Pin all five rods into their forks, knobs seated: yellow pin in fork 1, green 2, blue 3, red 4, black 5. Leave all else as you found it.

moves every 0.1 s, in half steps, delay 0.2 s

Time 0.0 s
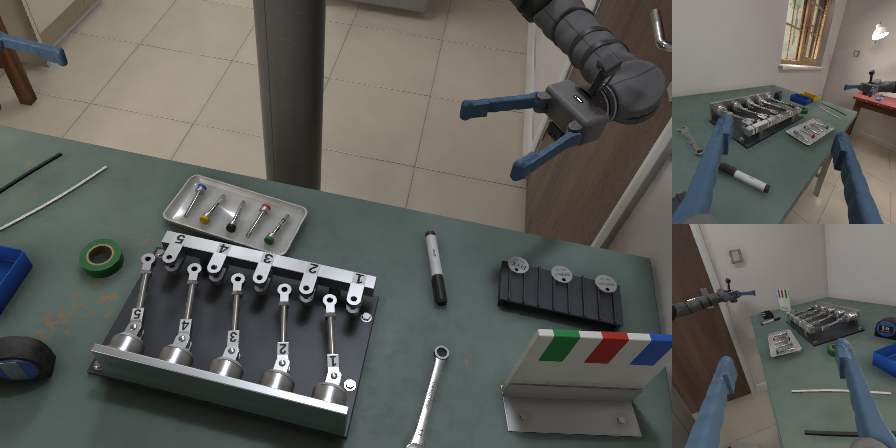C549 R384642446587508451451502413124e343618558 L560634407407507463463501593124e607635513

hold
L498500499
L494496494499500502500
L486490483495498504500e499504490
L476484473493498508500e496508482
L465476460491496513500e495512472
L455468448489496517500e492516464
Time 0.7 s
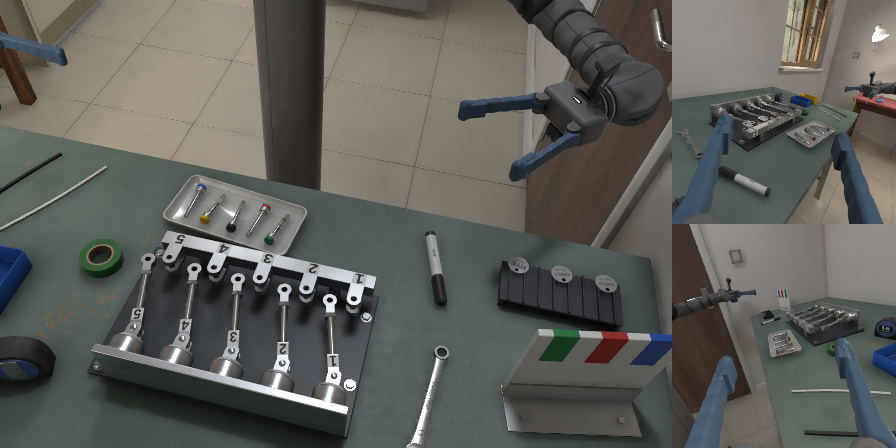C549 R384642446587508451451502413124e343618558 L558633405407504463463502593124e607636512

L445458438487494520500e490518456
L439450428488492523500e488520448
L432440420487488527500e485520440
L425434411490486531500e484520434
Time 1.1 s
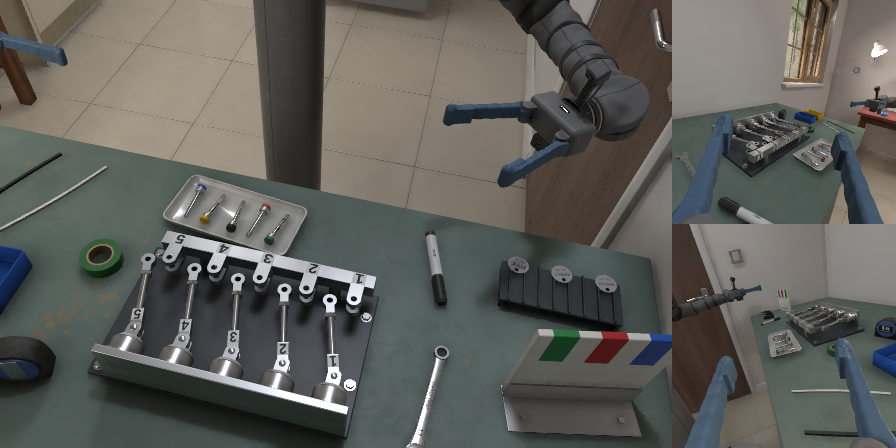C549 R384642446587508451451502413124e343618558 L549626395409492460460505592124e606639504

L421428407492486532500e481518426
L416424404498484533500e481514419
L415424401502484533500e478510415
L413428400508482532500e478504411
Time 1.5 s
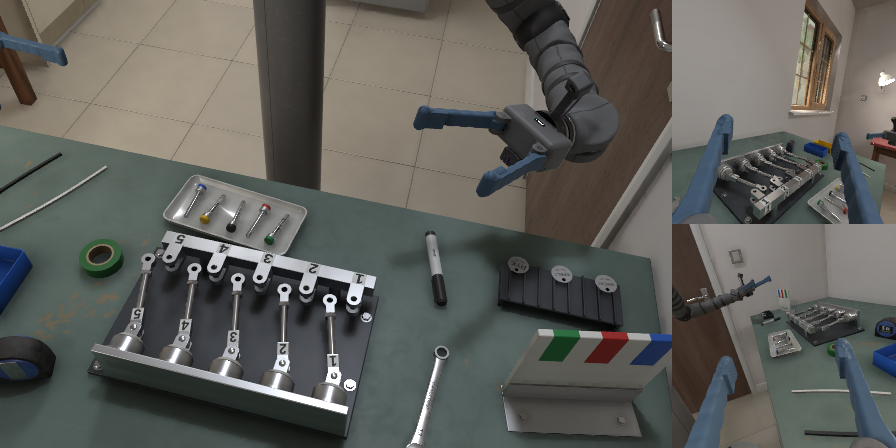C549 R384642446587508451451502413124e343618558 L536615380415474455453501588124e603641491

L412436397515482531500e477498408
L410448398521480528500e478492406
L406462401527480522500e478484406
L403480406534482514500e478478406
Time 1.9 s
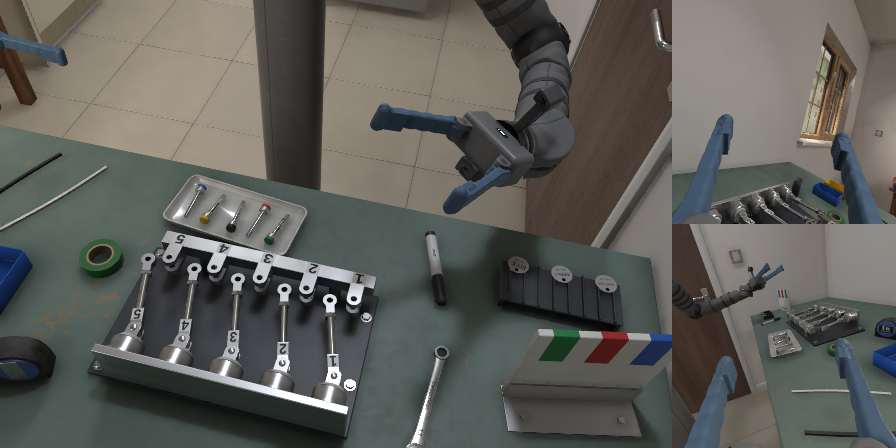C549 R384642446587508451451502413124e343618558 L521603363425462445446487583124e599641476

L403500415539482508500e480470407
L405522423543484501500
L410544435548484492500
L417562448550484484500e489448419
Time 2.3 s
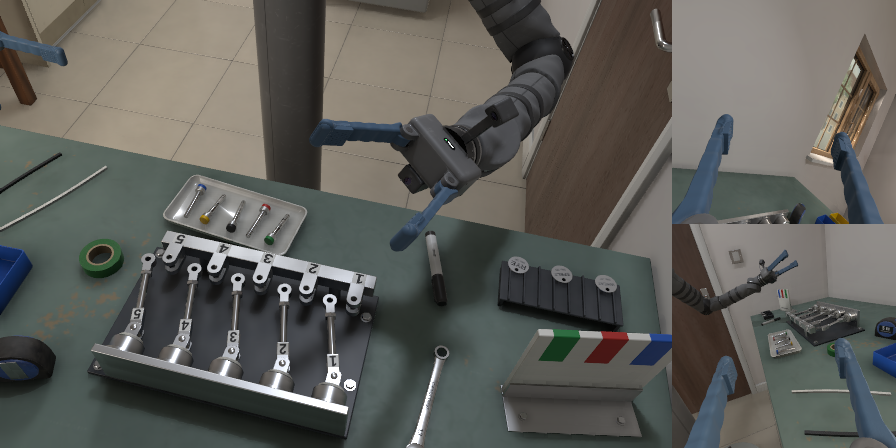C549 R384642446587508451451502413124e343618558 L505601348434470432440467573124e595637460

L428578461550484475500e491442424
L441592475549484468500e493440430
L459602487549486461500e496436436
L478606499545486456500e499434443
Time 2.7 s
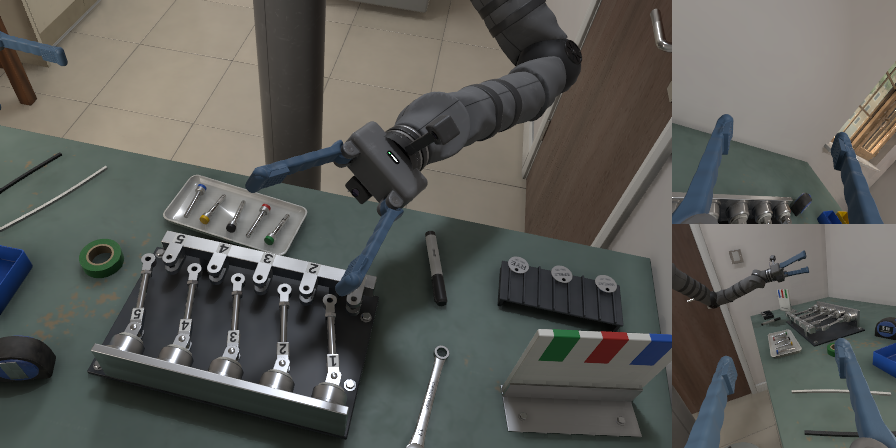C549 R384642446587508451451502413124e343618558 L492613340439497421430456556124e592629447

L495606509542486452500e501434448
L514604517540488451500e502436455
L530596521538488452500e500440462
L541588525533488452500e502444467
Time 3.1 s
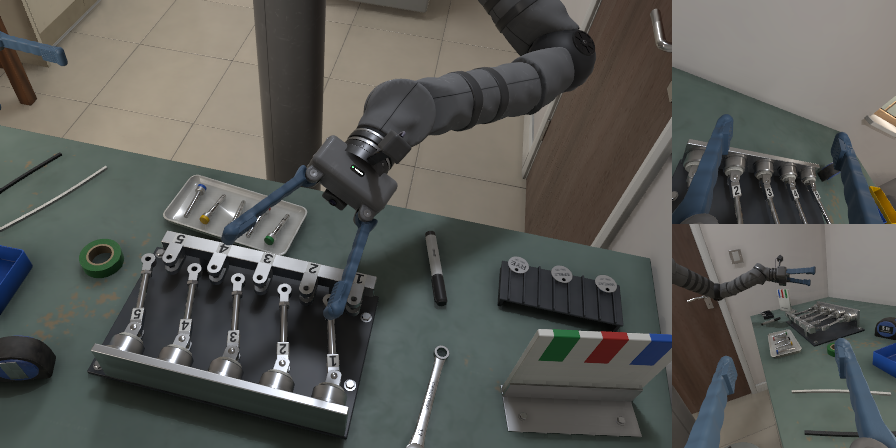C549 R384642446587508451451502413124e343618558 L489631341449531420415465540124e592620438

L549576527529490455500e502448471
L554566527526492457500e501454478
L554554527523492462500e501460482
L551544523521494466500e501468485
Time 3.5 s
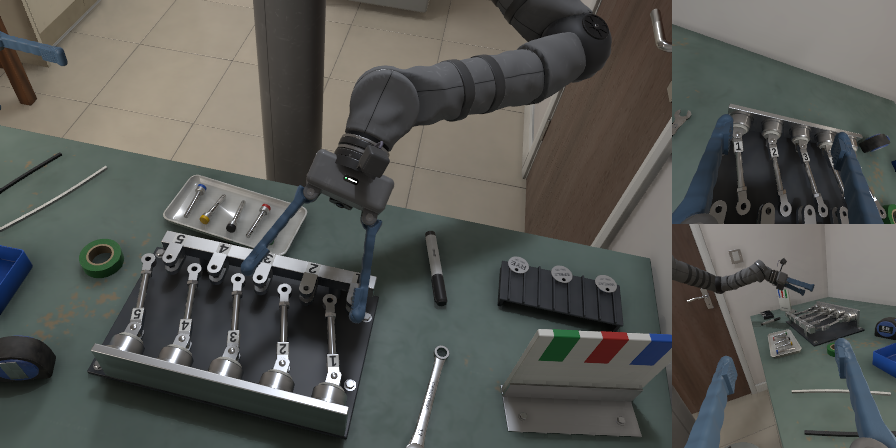C549 R384642446587508451451502413124e343618558 L497644345466556425406482529124e593611434

L544534519515494472500e500474488
L537524516512496477500e500480491
L527518513509496484500e499484493
hold
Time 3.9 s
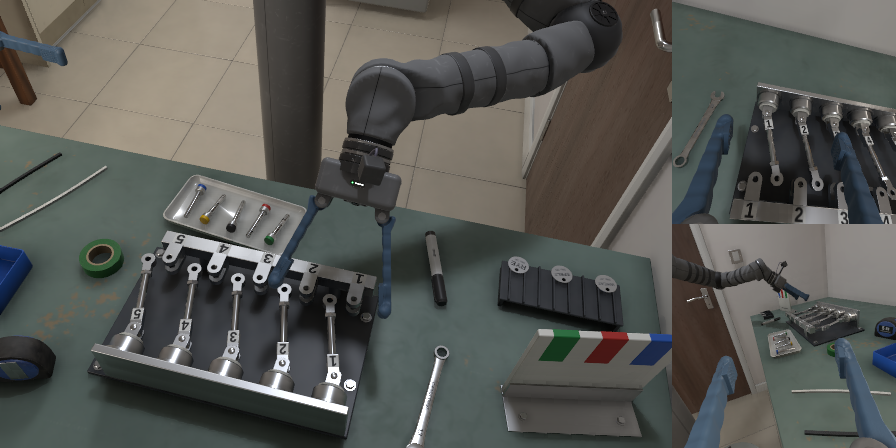C549 R384642446587508451451502413124e343618558 L505651348479568430403497525124e593606432

hold
L502500501501500498500
L502500501
hold
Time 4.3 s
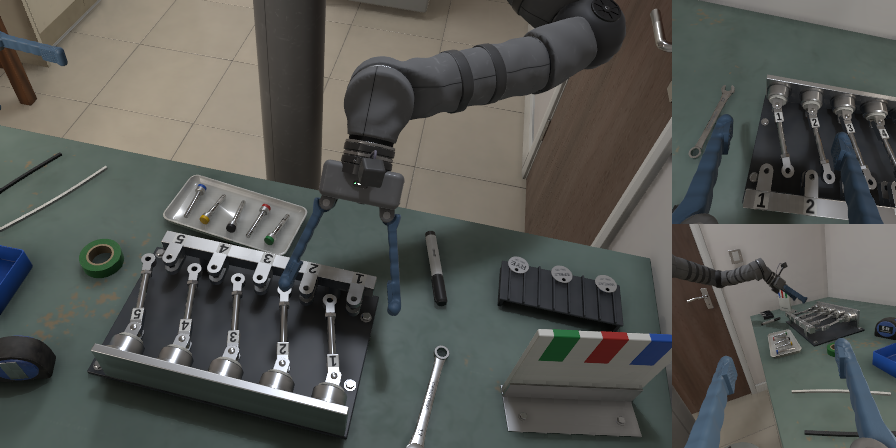C549 R384642446587508451451502413124e343618558 L507652349483570431403500524124e593605431

hold
L500520500500500500460
L500538500500500500460
L500554500500500500460
L498558499
L500562500
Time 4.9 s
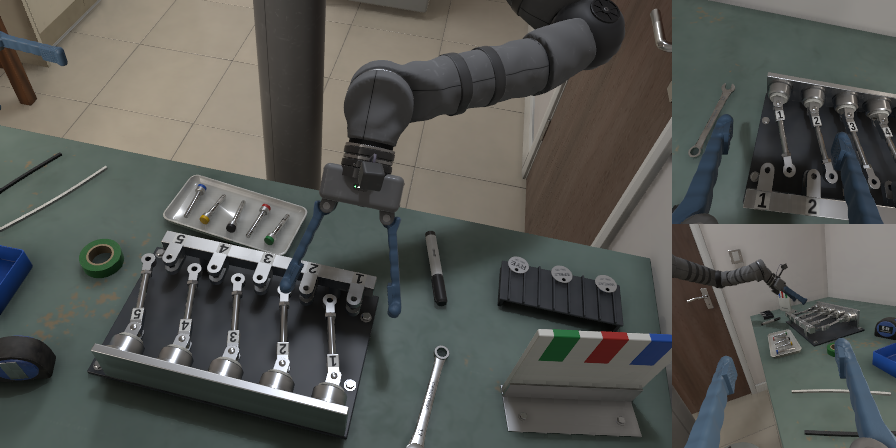C549 R384642446587508451451502413124e343618558 L507656349483570431403500524124e593607432

L505562498500500500460
L528544495500500500466
L549524495500500500460
L539504517500500500460
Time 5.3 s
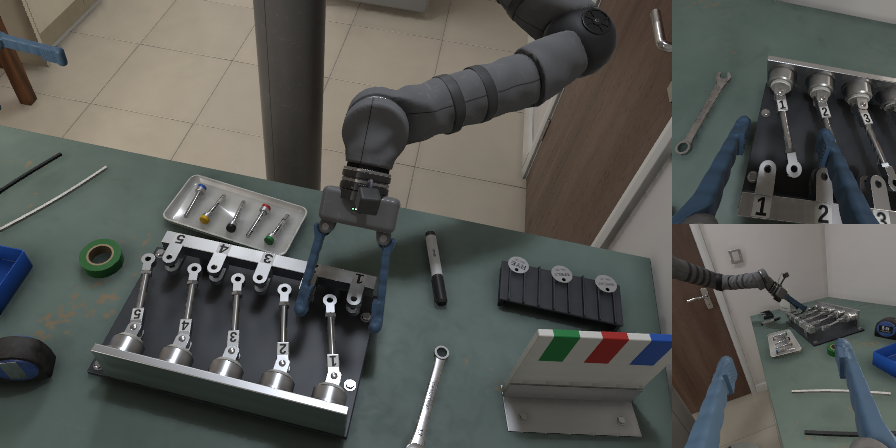C549 R384642446587508451451502413124e343618558 L507666349483570431403500524084e592610433

L514496542500500500460
L496494550500500500464
L496496541
L500500525
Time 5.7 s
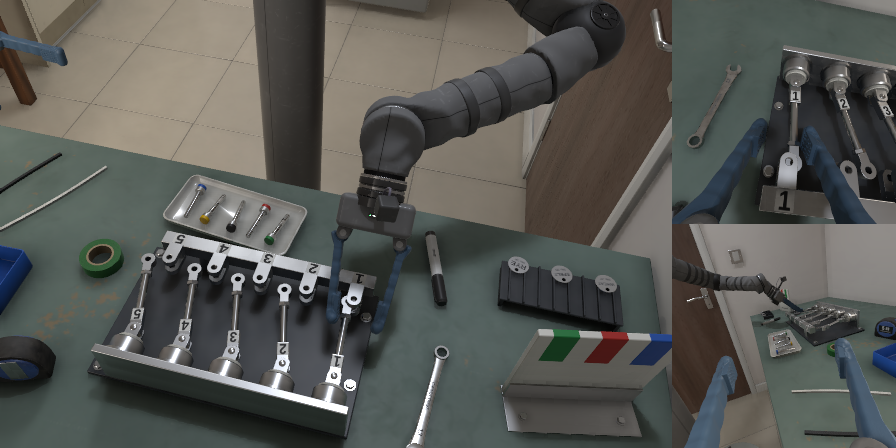C549 R384642446587508451451502413124e343618558 L512667353483570431403500524035e597608436

L500498512500500500493
hold
hold
hold
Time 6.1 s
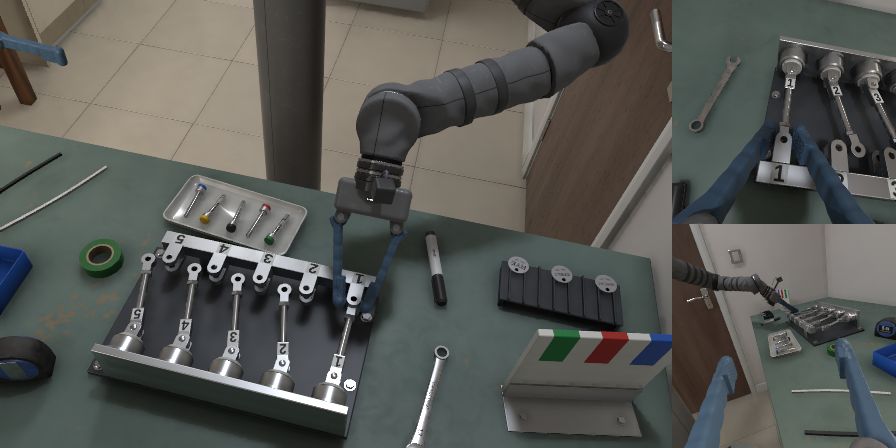C549 R384642446587508451451502413124e343618558 L512667357483570431403500524020e598608437

L500498500502500501530
hold
L497486501
L493464501500500500500
L468454496
L434472491
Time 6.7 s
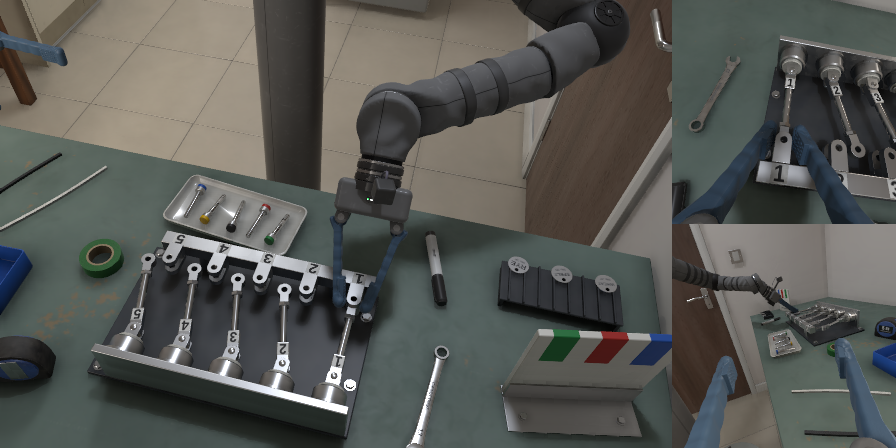C549 R384642446587508451451502413124e343618558 L512666356483571431403500524024e598607437

L401492485
L384504482
L401516485
L439536492
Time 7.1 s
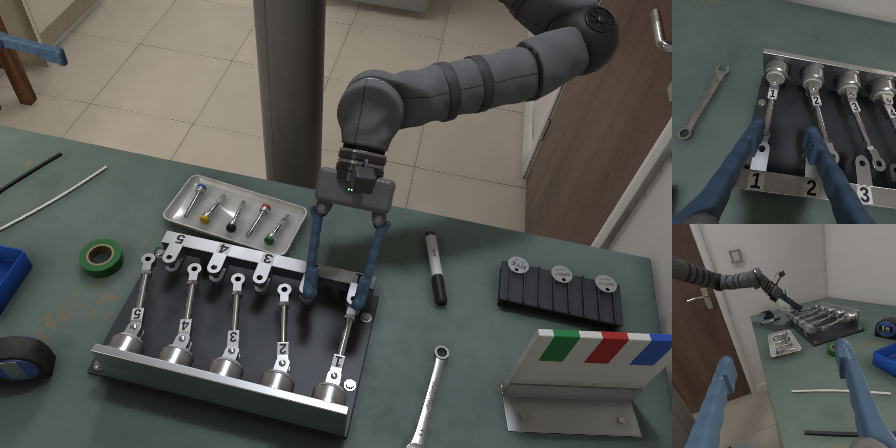C549 R384642446587508451451502413124e343618558 L501661355483571431403500524050e587612430

L489542494
L534532491
L545514504500500500492
L527500530
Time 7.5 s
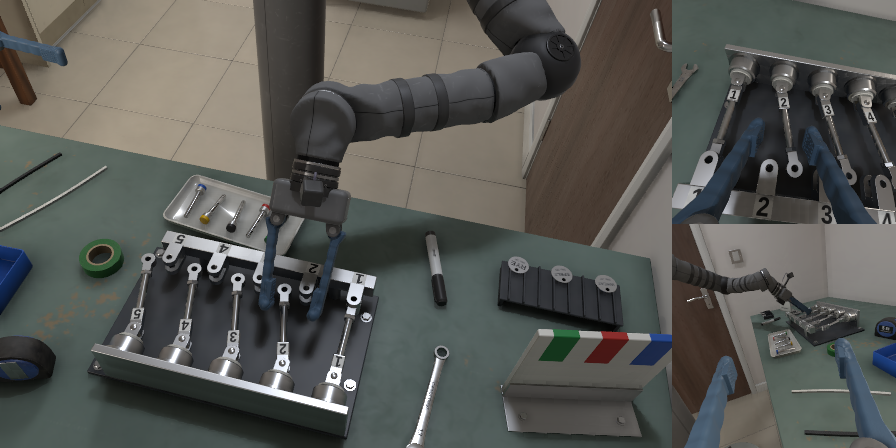C549 R384642446587508451451502413124e343618558 L492667353483571431403500524050e581616428

L503494549500502500472
L495496547
L499498531
hold
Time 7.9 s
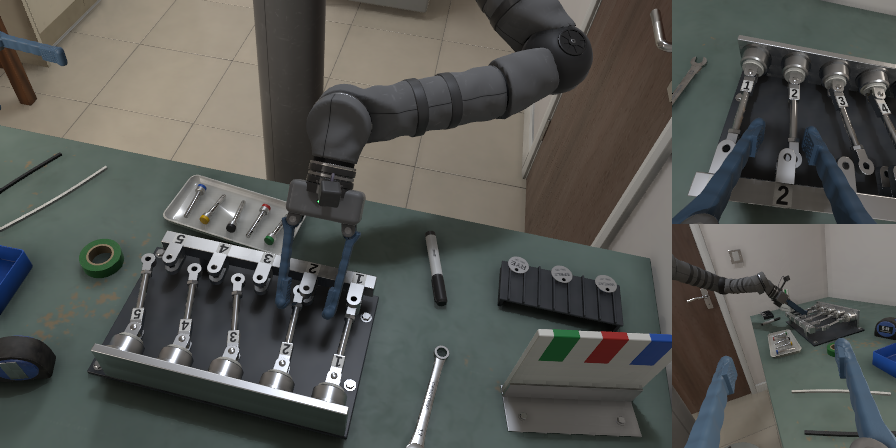C549 R384642446587508451451502413124e343618558 L496667358483571431403500525029e586615431

hold
L501500503
L499500502500500500493
hold
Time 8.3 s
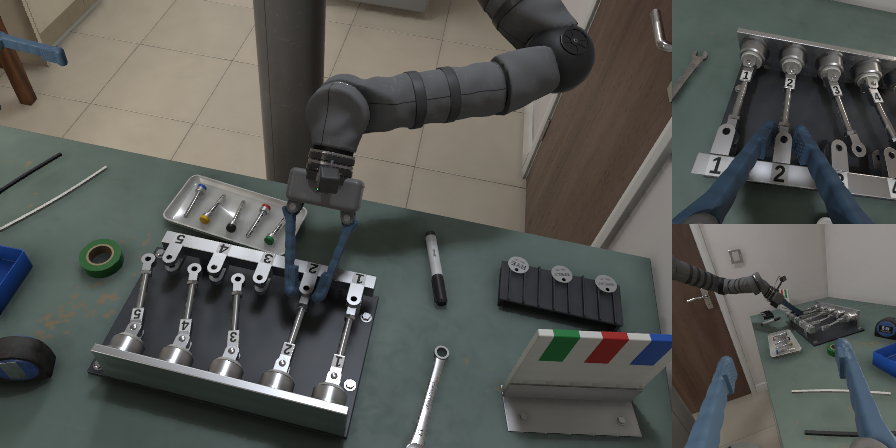C549 R384642446587508451451502413124e343618558 L496667361483571431403500525022e586615431

L500500500
hold
hold
hold
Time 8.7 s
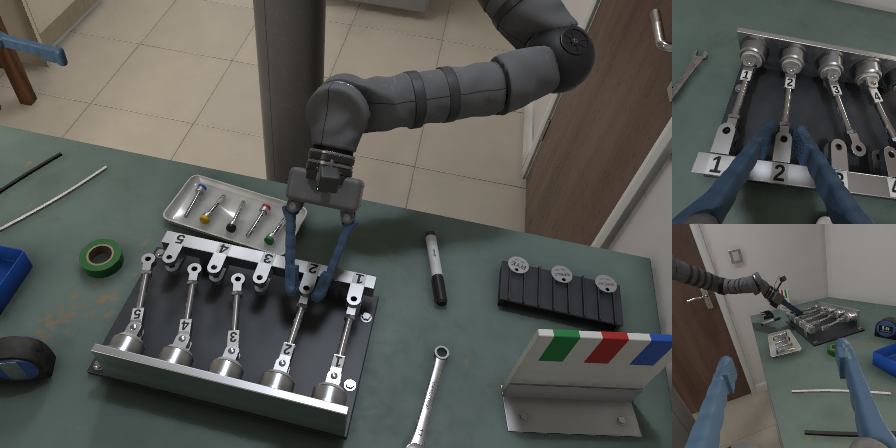C549 R384642446587508451451502413124e343618558 L496667361483571431403500525020e586615431

L500498500500500500530
hold
L498486499
L492464498
L469458494
L432472490
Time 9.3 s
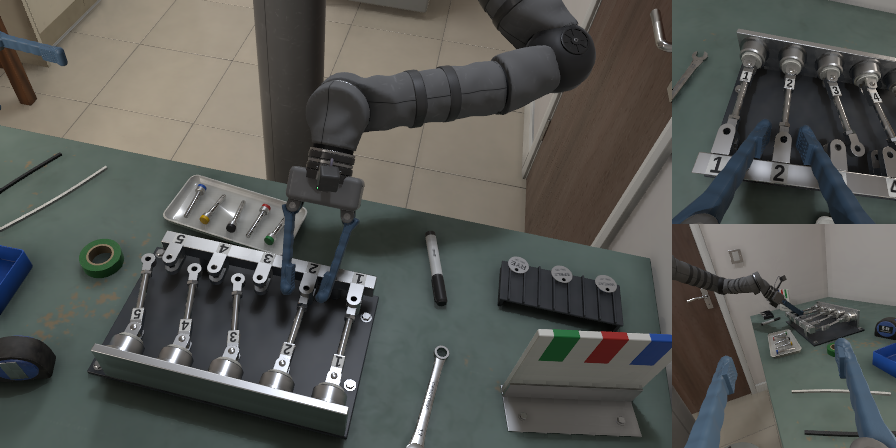C549 R384642446587508451451502413124e343618558 L495665361483570431403500525050e586615431

L400492487
L384502482
L401516485
L439536492
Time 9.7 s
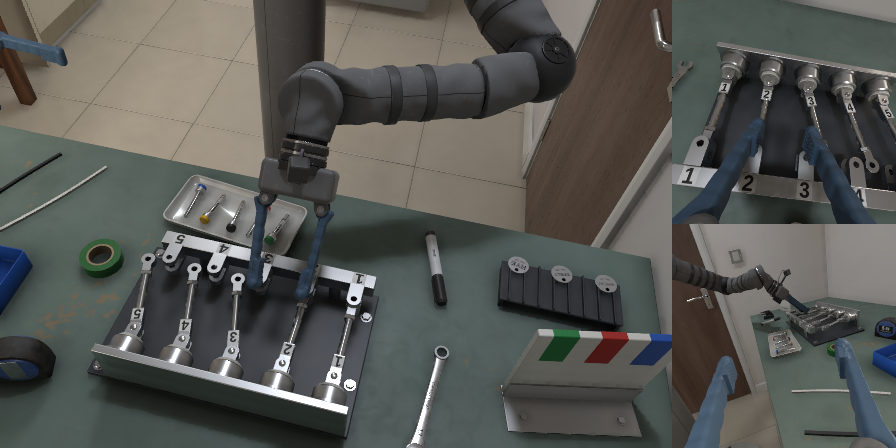C549 R384642446587508451451502413124e343618558 L482662359483571432403500525050e574618425

L489544494
L534532491
L546512503499500502492
L527498530
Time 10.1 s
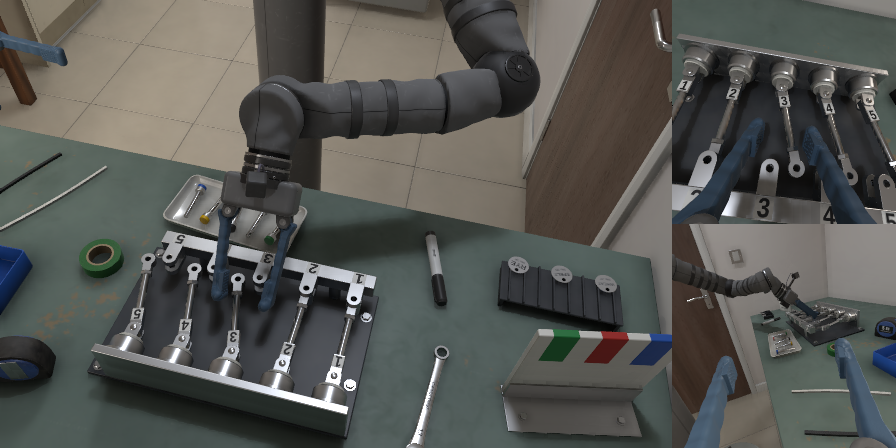C549 R384642446587508451451502413124e343618558 L476667357483571431403500525050e568621424

L503496549499500502472
L495496547
L499498531
hold
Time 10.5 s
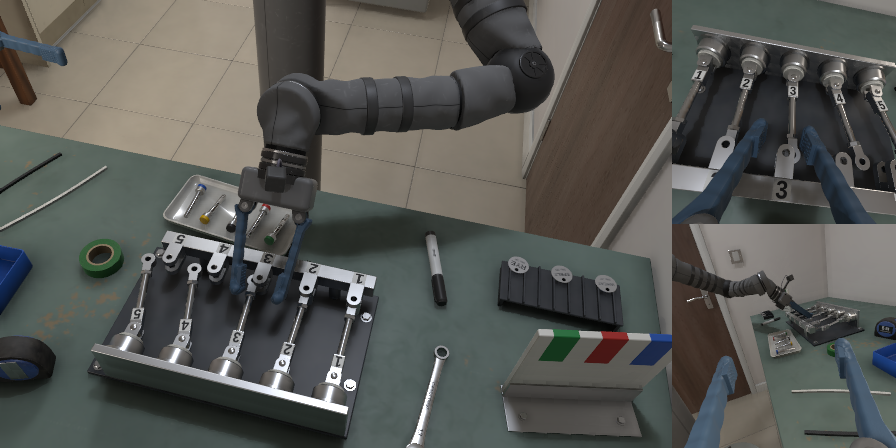C549 R384642446587508451451502413124e343618558 L479667363482570431403499525022e572621426

L501500507
hold
L500500500501500498493
L500500500
